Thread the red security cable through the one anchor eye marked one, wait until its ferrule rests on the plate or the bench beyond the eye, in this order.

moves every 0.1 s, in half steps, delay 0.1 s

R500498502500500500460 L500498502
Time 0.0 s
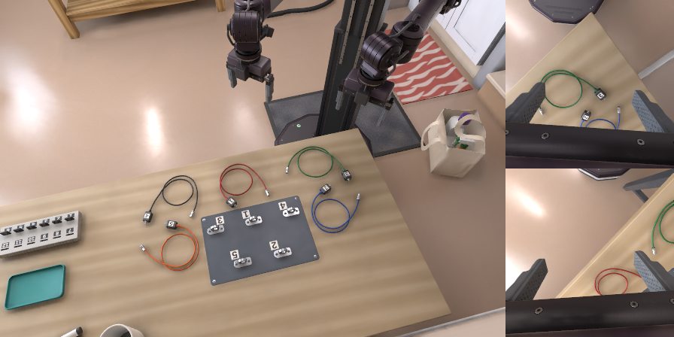C558 R493681425500600500585500447110e526642506 L567685403500600500585500447110e625639472

R502504489498492500460 L498492488496498501500
R505512469494480503460 L492480467492498503500
R507516456491472506500 L485466444489496506500
R507520454490470504500 L480454428485494509500
R507520456490470504460 L481446422481494509500
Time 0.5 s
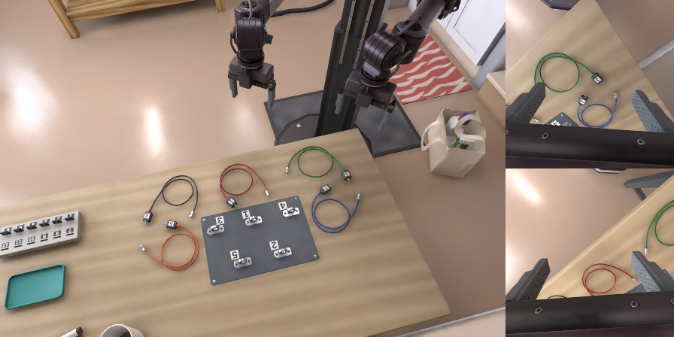C558 R494684418498600496592500461097e524642504 L565679394497600493586499449110e623640468

R507520458490472504460 L483440422481492509500
R507522458488474502460 L484436426481492509500e468506455
R507524458488474502468 L484434428482492511500
R507524458490472502500 L486432429482492511500
R505524459490474500500 L488430431482494511500
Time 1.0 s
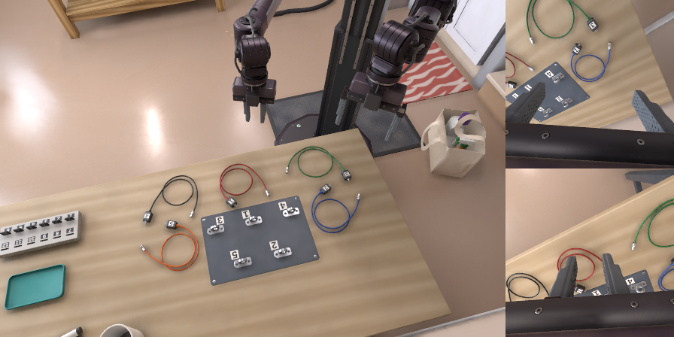C558 R495691406498599486599500486029e517641500 L560662372489596476590500456110e614642456

R506524461490474500500 L489428435482494511500
R508526460490474500500 L492424439482492511500
R506526461490476500500 L494422440482492511500
R506528463490476500500 L495420444482494511500e469490450
R506528463492476499500 L495418446484492511500e467488451
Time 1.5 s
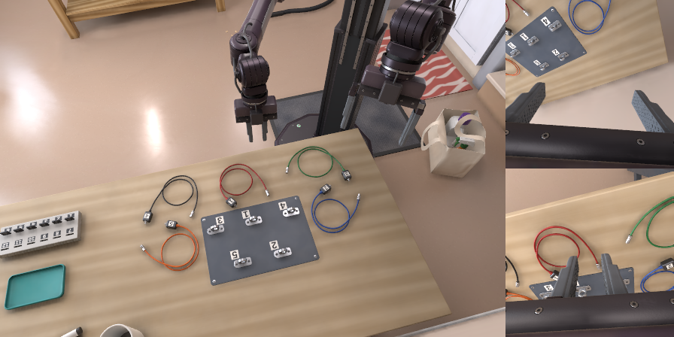C558 R497699394502597478599500511029e511639494 L557642354481589459592502461110e608641443

R506528463491478497500 L498416450484492511500
R506530464491478497500 L500414451482492511500
R507532466491478497500 L503412455482494513500
R507532466491480497500 L505412459484494513500
R507532466491482497500 L506410463484494513500
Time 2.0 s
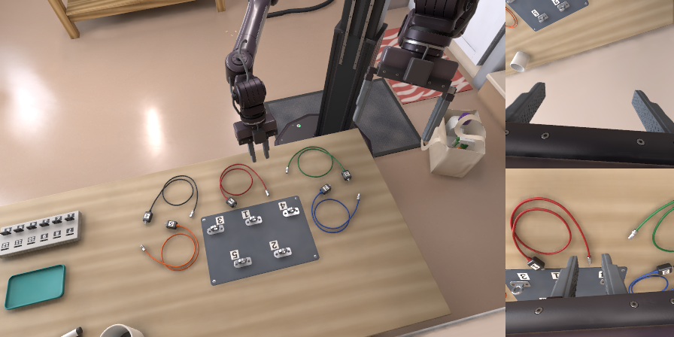C558 R498708383510595472595499532029e505636485 L557619340474579445594507467110e600637431

R505534469491482497500 L505420471486494511500
R503534469491482497500 L507434479488494510500e481482469
R503524479494488499500 L506458487491496508500
R503508493 L502482498
hold
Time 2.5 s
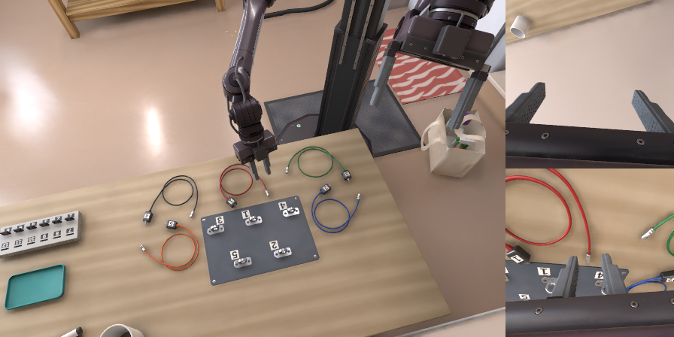C558 R499717375516593468589500545029e502629473 L558602333471571436595512470110e594633422

R499496506500500500500
hold
hold
hold
hold
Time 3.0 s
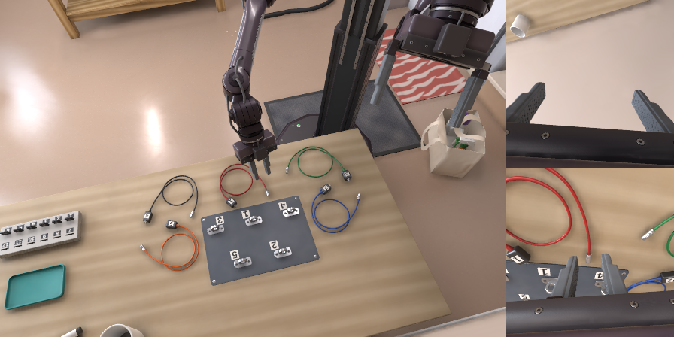C558 R499716375516593468589500545029e502629473 L559602333471571435595512470110e594633422

R503496504
R503496506
hold
hold
hold
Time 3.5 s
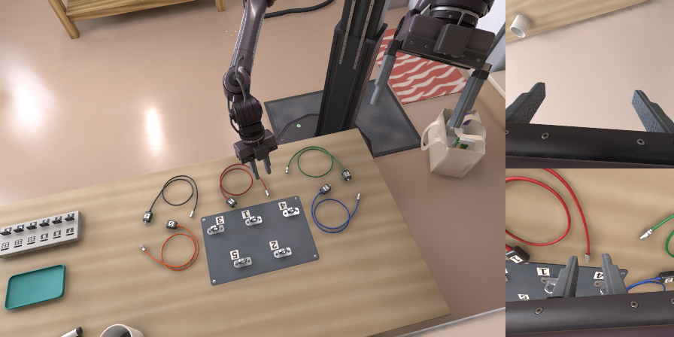C558 R499716376516593468589500545029e502629474 L559602333471571436595512470110e594633422

hold
R500496502 L501500504
Re497504494 L501504504e501506496
Re496514499 L501512504e501512494
Re498520500 L500516502e501518494
Re498524502 L498520502e501520494
Re498528502 L498524502e501526496
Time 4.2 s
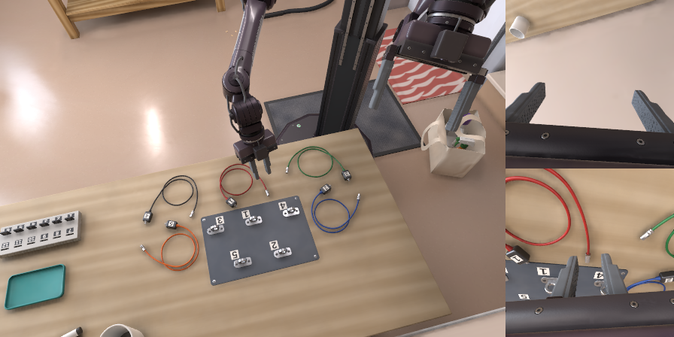C558 R499716375516593468589500545029e502633475 L559605333471571436595512470110e595635422

Re500534502 L501530504e501530496
Re500536502 L503532504e501534496
Re500538500 L501534504e499536496
R500496502e502540500 L500538502e501538496
Re504540497 L500540502e501540496
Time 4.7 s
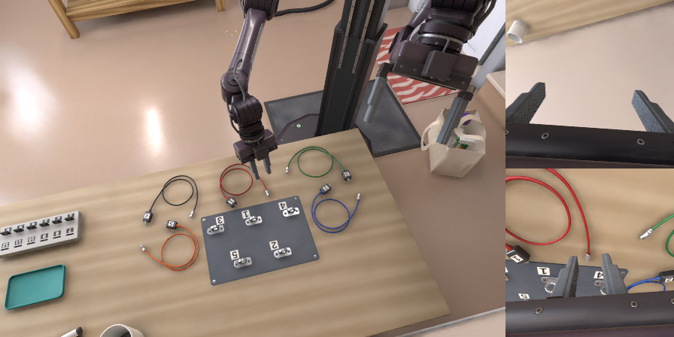C558 R499716375516593468589500545029e502643477 L558614333471571435595512470110e595644422

Re505540495 L501540504e501540496
Re505540493 L501540504e502540498
Re507538493 L501542504e504540497
Re507536491 L500540502e504540497
Re506536489 L500538502e501538496
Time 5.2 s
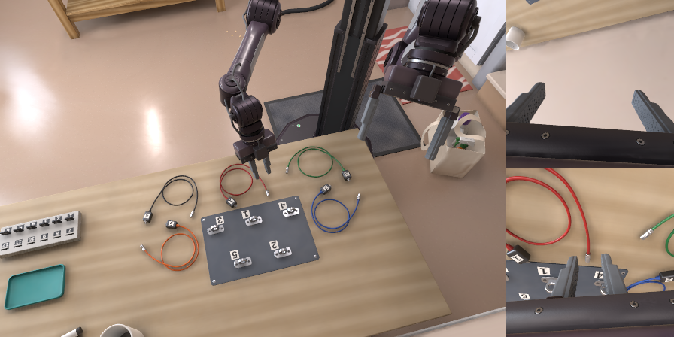C558 R499716375516593468589500545029e504655478 L558626333471571436595512470110e595656422

Re508536488 L500536502e499538494
Re510536486 L501534504e499538492
Re510532486 L501530504e499534494
R500500502e508524487 L500526502e499528494
R500500502e506518489 L500522502e501522496
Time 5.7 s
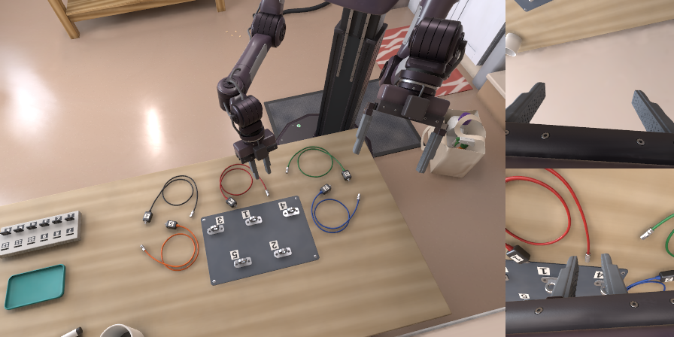C558 R499716376516593468589500545029e507666476 L559636333471571436595512470110e595667422

Re504514489 L501518504e502518498
L501514504e502514498
L501508504e501508496
Le501502496
hold
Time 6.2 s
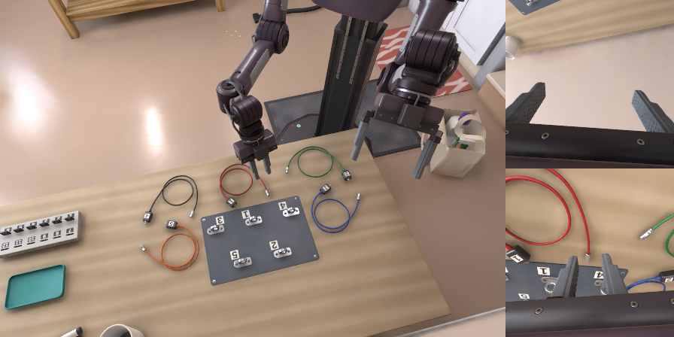C558 R499716375516593468589500545029e510670474 L559641333471571436595512470110e594671422

hold
hold
R500526502509502505500 L500500502
R500552500515502508500
R500554500511502506500
R498540502
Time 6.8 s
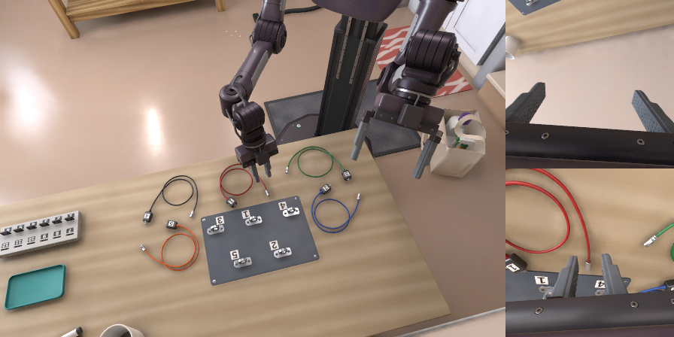C558 R499722375513596474590500544029e507669473 L559641333471571435595512470110e594671422

R501520504
R501504504
hold
R501500504500500500472
hold
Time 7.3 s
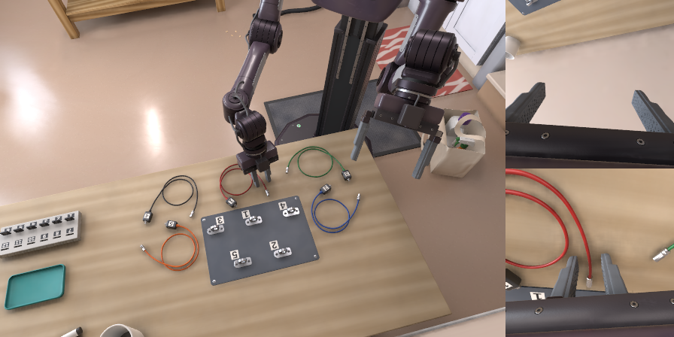C558 R499728375512596475590500544029e505669473 L559641333471571436595512470110e594671422

hold
R500498502
hold
hold
hold
hold
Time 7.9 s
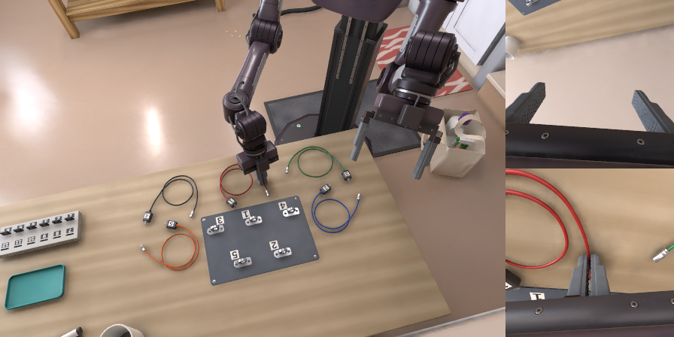C558 R499728375512596475590500544003e505669473 L559641333471571436595512470110e594671422

hold
hold
R492482489500502500500
R479466473500504500500
R464470455500508500500
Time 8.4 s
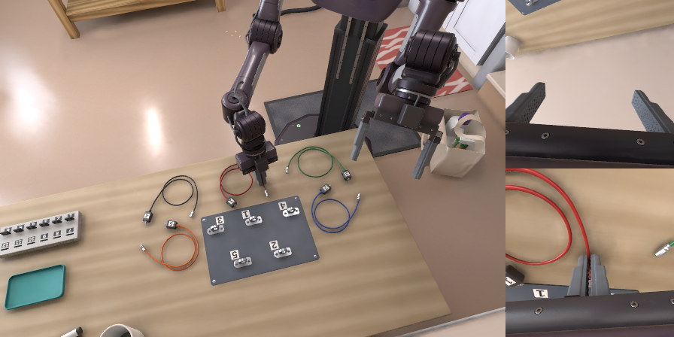C558 R498725373512596475590500543003e505668472 L559641333471571435595512470110e594671422

R456484442500512500500
R460496442498510500500
R472502452498506500500
R486502474
R495498495
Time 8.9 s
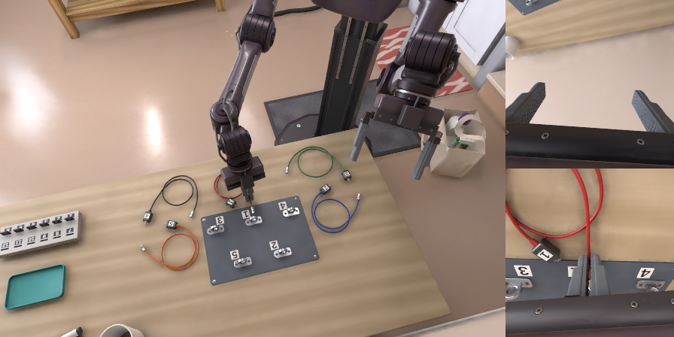C558 R488723359510596475593499536003e499655458 L558641333471571436595512470110e594671422

hold
hold
hold
R500498502
R500496502 L500500502
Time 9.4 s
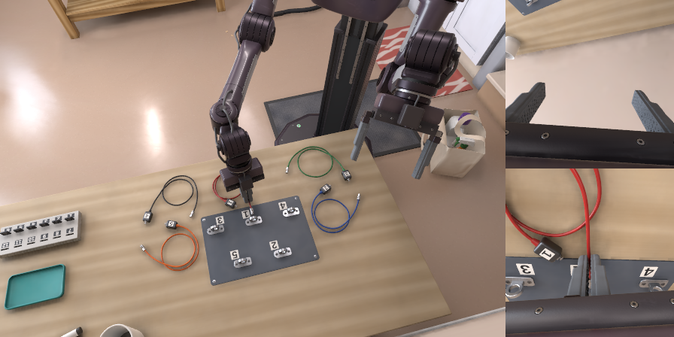C558 R488723359510596474593500536003e499653458 L559641333471571436595512470110e594671422

L501502504
Re499506496 L501508504e501508496
Re499514496 L498514502e501516494
Re499518496 L498518502e501520494
Re499520496 L500522502e501522494
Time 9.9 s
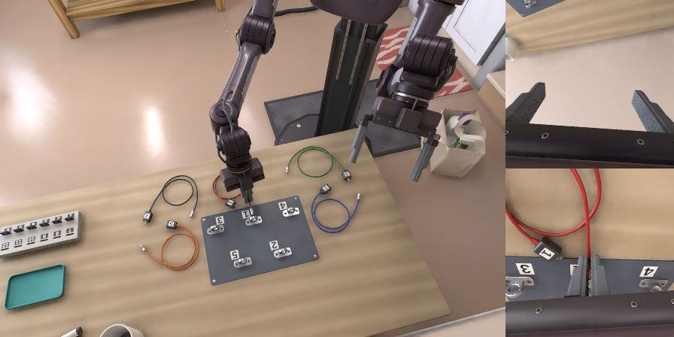C558 R488723358510596474593500536003e499655458 L558644333471571436595512470110e595674422

Re501524496 L501526504e501528496
R501496504e501528494 L501530504e501532496
Re501530494 L501534504e499534496
Re503532491 L500538502e499538496
Re503532491 L500538502e501538494
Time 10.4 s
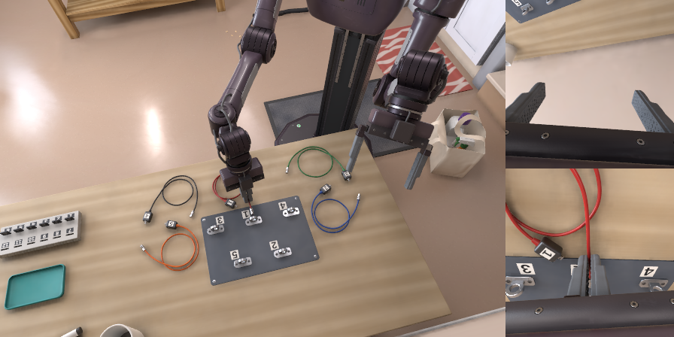C558 R488723359510596474593500536003e499664458 L559653334471571436595512470110e595682422

Re504530489 L500540502e503540495
R500496502e504528489 L500540502e504540497
Re504528489 L501540504e504540497
Re504528487 L501540504e502540498
Re504528487 L500540502e501540496
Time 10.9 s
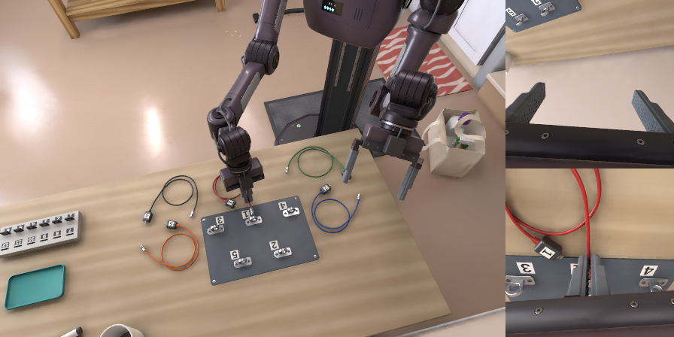C558 R488723358510596474593500536003e501674456 L559664333471571436595512470110e595693422

Re506528487 L500538502e501538494
Re506528487 L498534502e499538494
Re506524487 L501532504e499536492
Re504520489 L501528504e499532494
R501500504e503516491 L500524502e501524496
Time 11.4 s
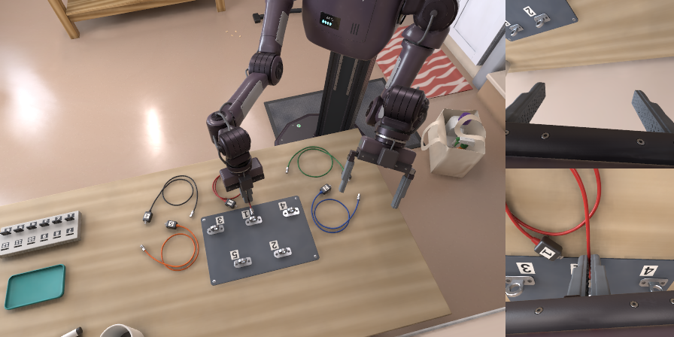C558 R488723358510596474593500536003e504683453 L559675333471571436595512470110e595704422

Re501510494 L500520502e502520498
Re499508494 L501516504e502516498
L499512504e502512498
L498506502e501506496
hold
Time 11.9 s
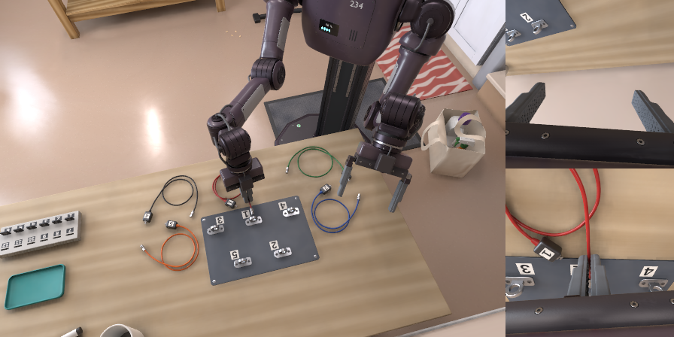C558 R488723359510596474593500536003e506687452 L558680333471571436595512470110e594710422

hold
hold
hold
R503498493
R505498483
R506498477
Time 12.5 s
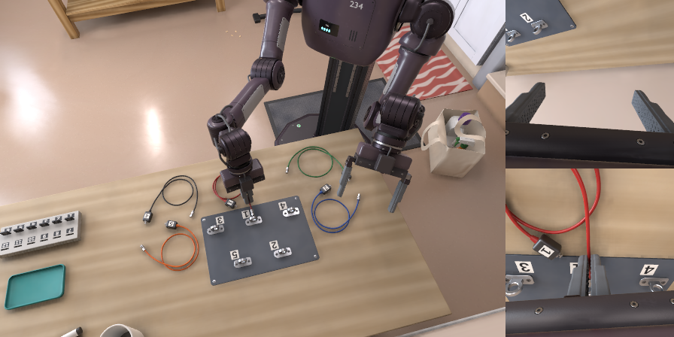C558 R489723357510596474593500536003e506687451 L558680333471571435595512470110e594710422

R506498475
R506498473
R506498473
R505500479
R502502486
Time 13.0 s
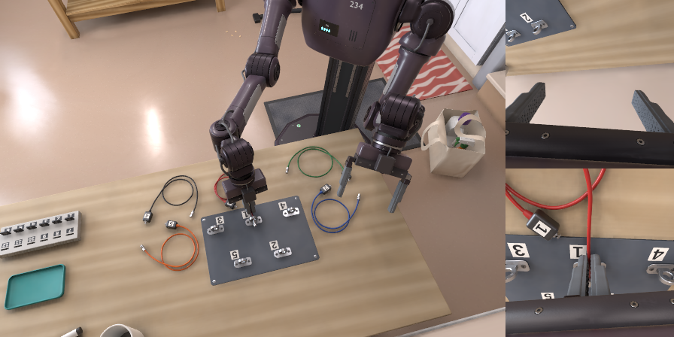C558 R490723349510596475593500536003e502679448 L558680333471571436595512470110e594710422

R501502494
hold
hold
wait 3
R501498506
hold
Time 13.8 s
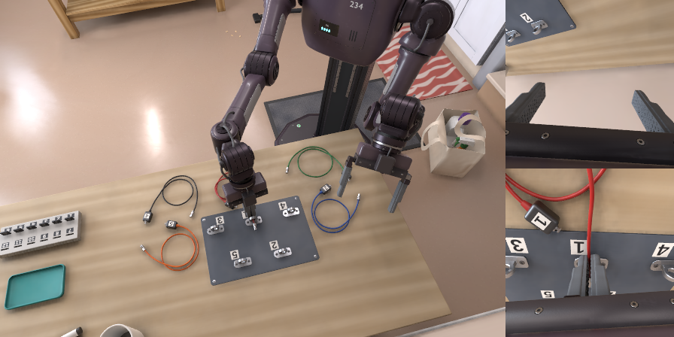C558 R490724347510596474593500536003e501677446 L558680333471571436595512470110e594710422

hold
hold
R501498504500500500512
hold
hold
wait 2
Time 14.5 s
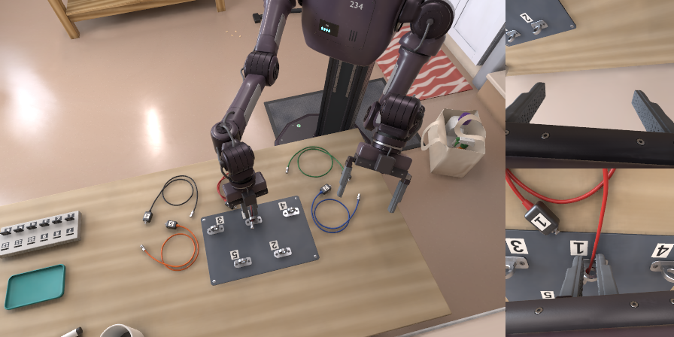C558 R490724347510596475593500536016e501677447 L558680333471571436595512470110e594710422

hold
R501488504500500500517
R501468504
R501458496498508500500
R507466479496520499500
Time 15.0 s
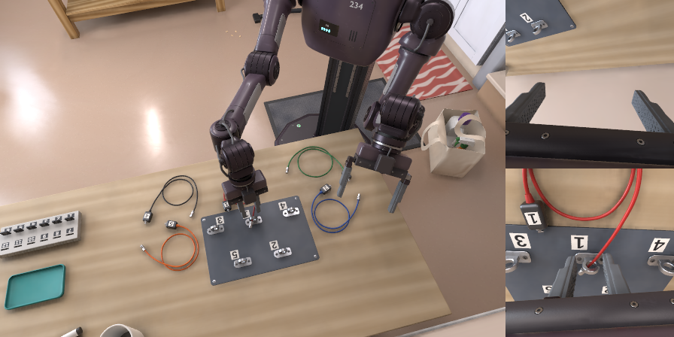C558 R490720347510596474594500535033e501676446 L558680333471571436595512470110e594710422

R508480464496526499500
R503494459496526499500
R499500470496520501500
R498500488
R498498502498502500500
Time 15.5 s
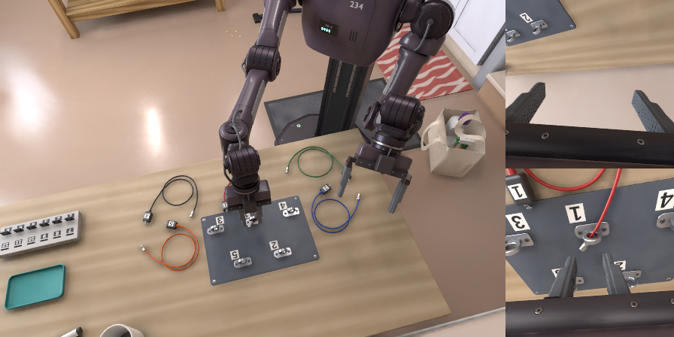C558 R491717338505595470599500516033e502668443 L559680333471571436595512470110e594710422

hold
hold
R502516500504500499500
R502532498506500501500
R502534500504500501500e510462488
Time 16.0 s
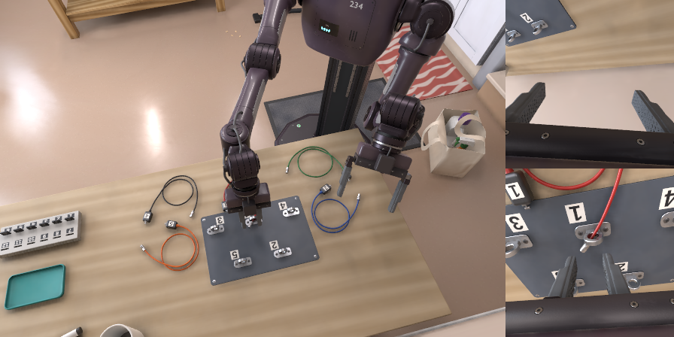C558 R491720337505596471599500515033e502666442 L558680333471571435595512470110e594710422

R501532506e510492496
R501518508e506502499
Re502498500
hold
R499496508500500500468
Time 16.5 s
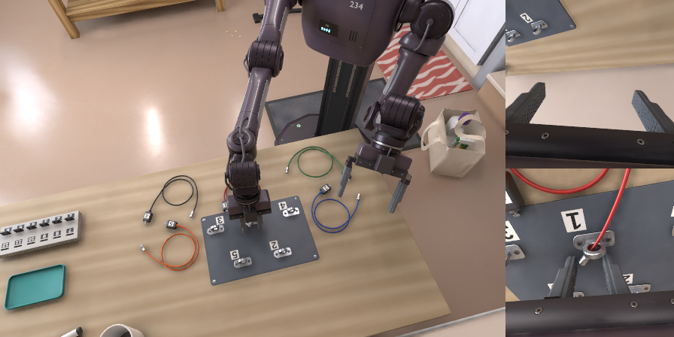C558 R491725336504596473599500515033e504662440 L558680333471571436595512470110e594710422

hold
hold
hold
hold
hold
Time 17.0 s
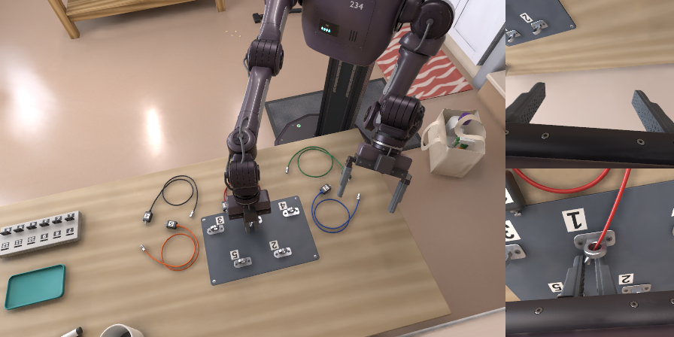C558 R491725336505596473599500516012e504661440 L558680333471571436595512470110e594710422

hold
L499498504
R496498513
hold
R496500513
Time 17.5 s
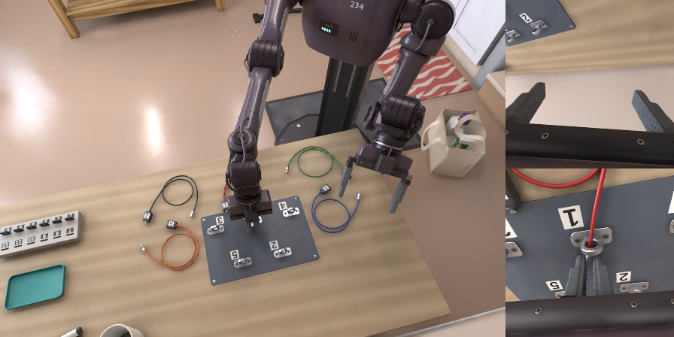C558 R492725336505596472599499515008e504662440 L559680333471571436595512470110e595710422

hold
R494500513500500502500
hold
hold
hold
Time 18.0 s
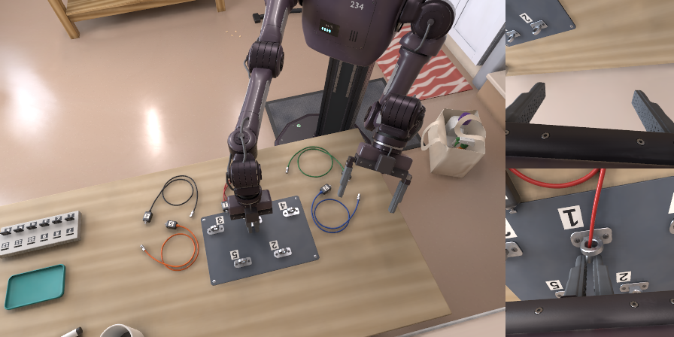C558 R492725336504596472599500515008e504663440 L559680333471571436595512470110e595710422

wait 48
R489500508494512501500e487510506
R485498505486522498500e481544517
R482498503481526497500e486564527
R480498499480528499500e492560528
R475500494480530501500 L500498502
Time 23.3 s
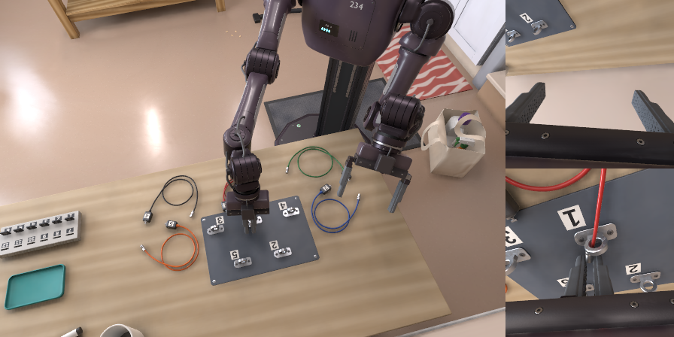C558 R489725335500592461600499499008e502672444 L559680333471571436595512470110e594710422

R467500485480532501500 L498498502
R454502477480532501500
R441502473480532501500
R435500472478530502500
R431496475474528502500
